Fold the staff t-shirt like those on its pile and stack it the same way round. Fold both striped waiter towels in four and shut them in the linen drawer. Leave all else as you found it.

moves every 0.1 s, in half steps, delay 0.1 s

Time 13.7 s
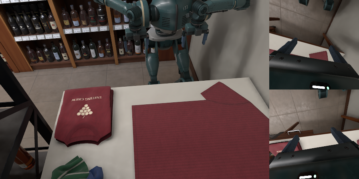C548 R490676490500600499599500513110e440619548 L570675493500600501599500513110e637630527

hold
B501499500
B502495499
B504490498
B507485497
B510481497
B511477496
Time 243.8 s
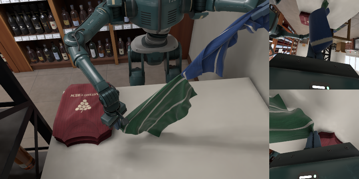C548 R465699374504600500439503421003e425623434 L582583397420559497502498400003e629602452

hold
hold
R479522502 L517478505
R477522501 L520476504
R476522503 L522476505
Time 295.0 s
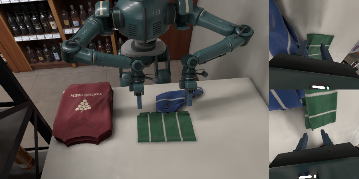C548 R491703407502591459504459409045e418632433 L552703409501591459504459409044e618643464

R499516477521500500492 L499514477521500500492
R500520473525500502500 L500518473527500500500
R500520473527500500492 L500520468527500500492
R500522475527500500500 L499522470527500502500
R499528477525500500492 L501526477525500502492
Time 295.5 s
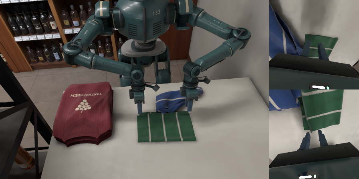C548 R491709400501598482504482402025e421635432 L552709401501598482504482402023e611644456

R502534482523500501500 L501532484523500501500e469506473
R500536487521500500493 L500536487523500501494
R501534492519500500500 L499536489518500502500
R501528498512500502500 L501530498510500501500
R501522504 L501522504
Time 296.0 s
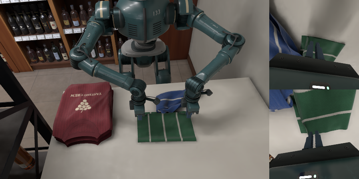C548 R491718397500600500504500400009e427642431 L552718398500600500504500400009e604647451

L501510504
L499504502
R500500500498500499503 L500500500501500498503
R500500500500500500503 L500500500501500498503
R500500500500500500497 L500500500500500500495
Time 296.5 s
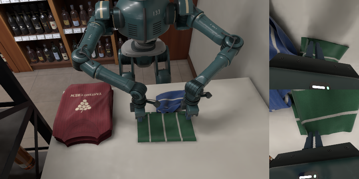C548 R491719398500600500504500400012e427643431 L552719399501600501504501400012e604647451

hold
R500500500
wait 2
R499502504 L501502504
R499506510 L500506513
R498510520 L500510521
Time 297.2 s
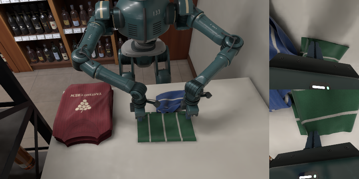C548 R491720399500600500504500400004e427643431 L552720400500600501504501400003e604648451

R497510529 L500512527
R499512529 L499512529
R498512525 L499512523
R499514516 L501514517500500500500
R498512508
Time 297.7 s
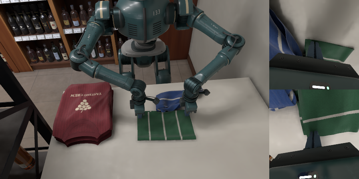C548 R491721404500600499504499400004e424643432 L552721406500600499504499400003e607648454

R498512506 L500512506
R499510504 L501510504
L501510504502500501500
hold
R499508504
hold
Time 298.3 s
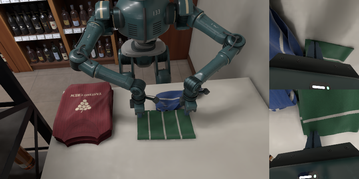C548 R491721405500600499504499400004e424643432 L552721406500600499504499400003e608648454

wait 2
R497490503502500501532 L502496501503500499540
R494472505 L504482501503500499540
R492450504502500501500 L504466495502504501538
R490442505 L502460492502510501500
R486454506 L502472492502520501500
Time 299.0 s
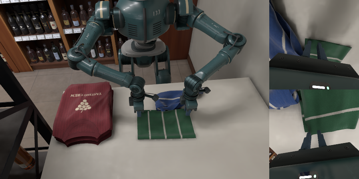C548 R489712406500600500504500400036e421639432 L552715406500600501501501400034e608646454

R485470508498500499500 L501486490499528502500
R483476507 L501492490499532502500
R482476509497500501500 L501492490499532502500
R481476509497500501500 L501492490499532502500
R481476509496500501500 L501494490497532501500
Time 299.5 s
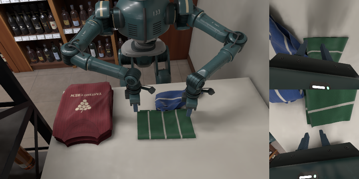C548 R484704408500600498504498400036e415634434 L553712403498600501472500404045e608645453

R481476509 L501494490497532501500
R482476509498498499500 L501492490499532502500
R482476509498500499500 L503492490499532502500
R480476510498500499500 L503494490499532502500
R478476510497500501500 L501496490499532502500
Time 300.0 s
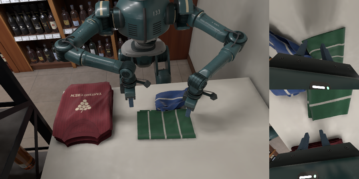C548 R480698410500600496504496400036e409631437 L553710401497600500447499415045e608644453

R478478510497500501500 L499496489499532502500
R475480511498500499500 L501498490497532501500
R474480511498500499500 L501500492497532501500
R472480510496500501500 L499502491497532501500
R469482511 L499504491497532503500
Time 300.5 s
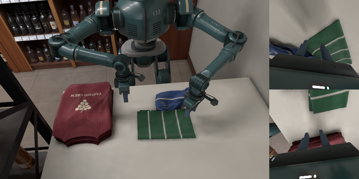C548 R473692413500600493504493400036e402628442 L553710398495600500424496435045e607644452

R467484511498500499500 L499506491497532503500
R467482511498500499500 L499506491497532501500
R467482511498500499500 L499506491497532501500
R467484513498500499500 L499506491497532501500
R467484513497500501500 L501506490497532501500
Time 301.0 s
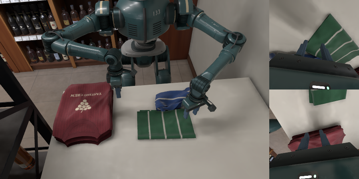C548 R464687416501600490504490401036e393626448 L553711395493600499408493461045e606645452

R467482511497500501500e473486527 L499506489497532501500
R470482509498500499500 L499506491497532503500e497496497
R469484511498500499500 L500506494497530503500
R462484513497500501500 L500512494497524501500
R456482513 L499522496500518500500
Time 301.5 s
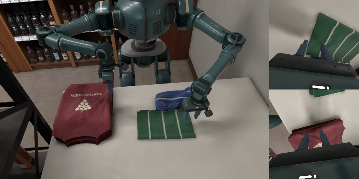C548 R454682420500599487505487401036e385624456 L553714393491600499401491491045e605645451

R454482513 L499528496500510500500
R461486511500500500500 L501528498
R477494507 L500518500
hold
R500500500
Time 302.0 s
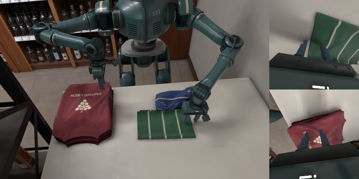C548 R446679422500599487504487401036e380625464 L553719393491600500401491495045e603647450

hold
L500502500
L498510499500500494500
L494518500500500487500
L494516500
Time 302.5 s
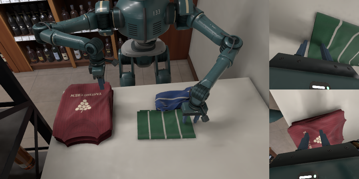C548 R446679422500599487504487401036e380625464 L552721393495600500400495496045e601648449

L498512499
L500510500
hold
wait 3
L500508500500500500497
hold
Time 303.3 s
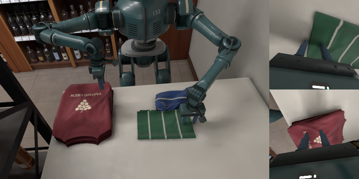C548 R446679422500599487504487401036e380625464 L552721392497600500400497495045e600648449

hold
L502508501500500500497
hold
L502508501500500500497
hold
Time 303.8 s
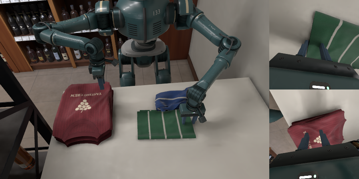C548 R446679422500599487504487401036e380625464 L552721392496600499400496496037e601648449

L502508501500500500497
hold
L502510501500500500497
hold
L504508501503500499497
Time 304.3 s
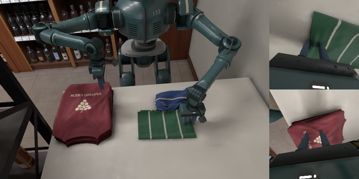C548 R446679422500599487504487401036e380625464 L552721392496600499400496496032e601648449

hold
L502510501501500498497
hold
L503508503500500500497
hold
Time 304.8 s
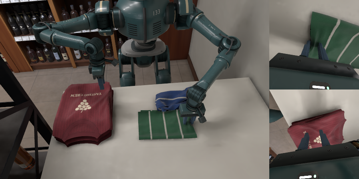C548 R446679422500599487504487401036e380625464 L551721392496600499400496496024e601648449

L504510501501500498497
L504510501
L504510501501500498497
hold
L506510502501500498497
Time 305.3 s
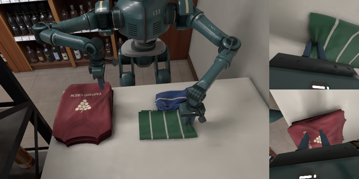C548 R446679422500599487504487401036e380625464 L551721392496600499400496496019e601648449

hold
L506510502503500499497
hold
L503510503501500498497
hold
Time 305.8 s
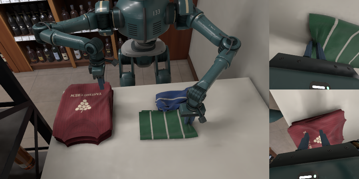C548 R446679422500599487504487401036e380625464 L551721392496600499400496496013e601648449

L504510501501500498497
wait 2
L503508503
hold
L504510501500500500497
L504510501502500501507
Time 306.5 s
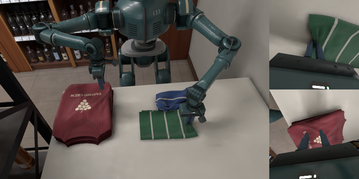C548 R446679422500599487504487401036e380625464 L552721392496600499400496496010e601648449

L503510503502500501507
hold
hold
L501508503501500498500
hold
hold
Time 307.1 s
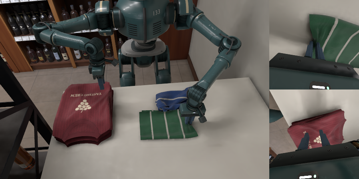C548 R446679422500599487504487401036e380625464 L552721392496600499400496496010e601648449

L502510501500500500492
hold
hold
hold
hold
L497500503503500497500
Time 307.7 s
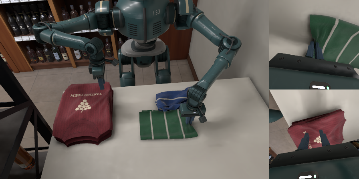C548 R446679422500599487504487401036e380625464 L552721392496600499400496496006e601648449

L492490504502500494500
L489476503503500490500
L485462501502500488500
L479460500500500485500
L475466500501500484500
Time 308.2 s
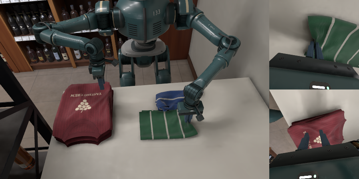C548 R446679422500599487504487401036e380625464 L548715393505600500400505496005e597644446

L473468500502500482500
L473468500502500482500
L470470501501500484500
L468472500501500484500
L465478499500500485500
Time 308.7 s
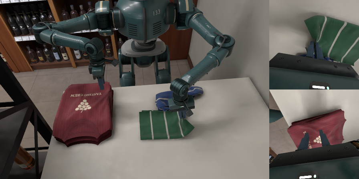C548 R446679422500599487504487401036e380625464 L541707393520598501402520496005e586639440

L463482499500500485500
L463482499500498487500
L460482500502500488500
L460486500502500488500
L459492497500500487500
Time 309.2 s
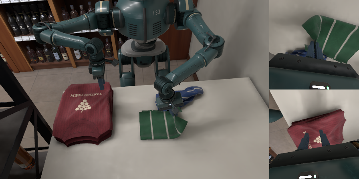C548 R446679422500599487504487401036e380625464 L531702393532595502405532496005e571637436

L459498497499500489500
L460504500501500490500
L466506500501500492500
L475504500
L487502500499500497500
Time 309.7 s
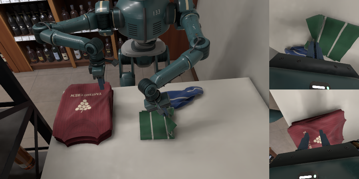C548 R446679422500599487504487401036e380625464 L521702392540592503409540496005e558638435

hold
hold
hold
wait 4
L504500499 B500499500
L508500501 B500497500
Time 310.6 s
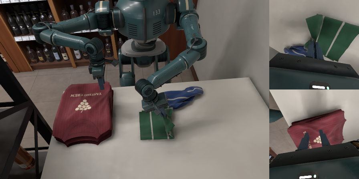C548 R446679422500599487504487401036e380625464 L520702392541591502409541496005e558638435

L511500499 B500495500
L515498500 B500493500
L519498500 B500491500
L521500500 B499489499
L525500502 B499488499
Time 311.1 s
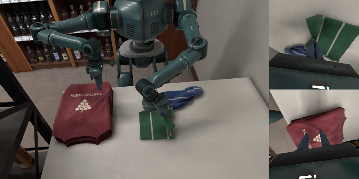C548 R442679422500599487504487401036e375625464 L520702392541591502409541496005e558637435

L527500500 B499487500
L530500499 B500486500
L532500500 B500485499
L533500502 B500484499
L533500502 B499484500
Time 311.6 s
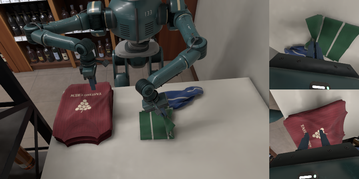C548 R434679422500599487504487401036e367625464 L520702392541591502409541496005e557637435

L532500500 B499484500
L532500500 B499485499
L531500501 B499485499
L531500501 B500485500
L529500501 B500486500
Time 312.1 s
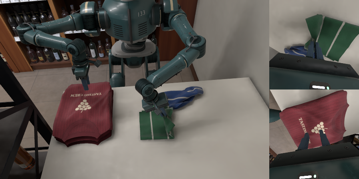C548 R425679422500599487504487401036e359625464 L520702392541591502409541496005e556636436

L525500500 B500488499
L523500501 B499489499
L518500502 B499491500
L516500501 B500492500
L513500500 B500494500
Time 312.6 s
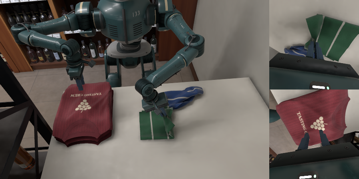C548 R419679422500599487504487401036e353625464 L520702392541591502409541496005e555636438

L507500498 B500496500
L504500499
L502500501500498500500
hold
hold
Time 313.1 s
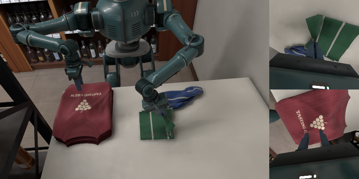C548 R418679422500599487504487401036e352625464 L520702392541591502409541496005e555636438

hold
L494502500499500496500
L485506500501500492500
L475512498500500487500
L469514499501500484500
L466514500500502481500
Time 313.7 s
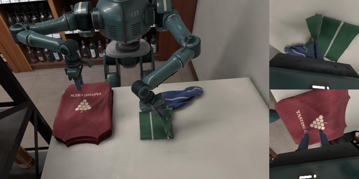C548 R418679422500599487504487401036e352625464 L516704392547588502412547496005e546637435

L465514499500502481500
L467516498501500484500
L469518499501500484500
L468520500501500484500
L468522500500500485500
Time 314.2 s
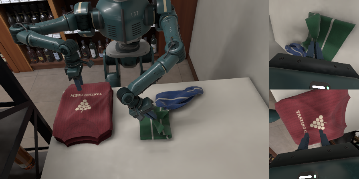C548 R418679422500599487504487401036e352625464 L508708392561579503421561497005e529642434

L471524499500500485500
L473524500500502485500
L477520501499502489500
L483512501498500493500
L492506499499500496500
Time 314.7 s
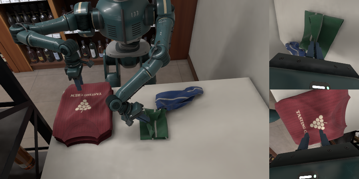C548 R418679422500599487504487401036e352625464 L500714392570571503429570497005e514648437

hold
hold
hold
hold
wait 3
L500498500501500504540
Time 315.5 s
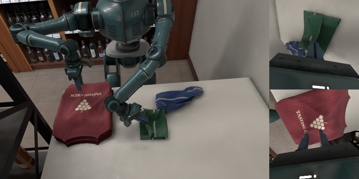C548 R418679422500599487504487401036e352625464 L500714392571571503429571497005e513648437

L498496499499500508540
L498496499500498513540
L498494499501500517536
L498496499500500519500
L497498501499500516500
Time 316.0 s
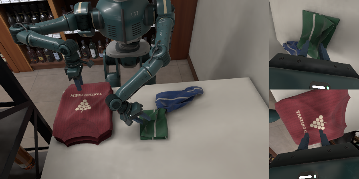C548 R418679422500599487504487401036e352625464 L499713392562578503422562497042e521645435

L496500501499500516500
L494500500498500518500
L496500499500500519500
L496500499500500519500
L494502500498500518500
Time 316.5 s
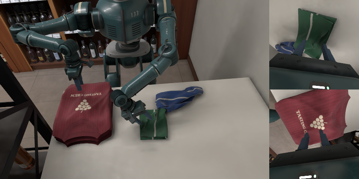C548 R418679422500599487504487401036e352625464 L498713392549587502413549497055e530644435

L494502500499500516500
L494502500501500517500
L492502499500500519500
L485502500498500518500
L479500500498500518500
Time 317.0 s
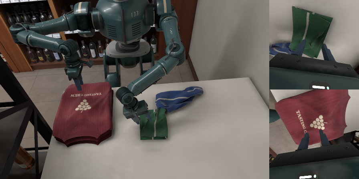C548 R418679422500599487504487401036e352625464 L496713392533594502406533496055e537644435

L473500500498500518500
L473502498499500516500
L479502500500500515500
L485500500501500511500
hold
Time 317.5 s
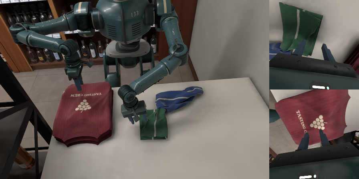C548 R418679422500599487504487401036e352625464 L489714392518598501402518496055e539645435

hold
hold
L505494497499500502492
L512488495498500506500
L521482492498500508492
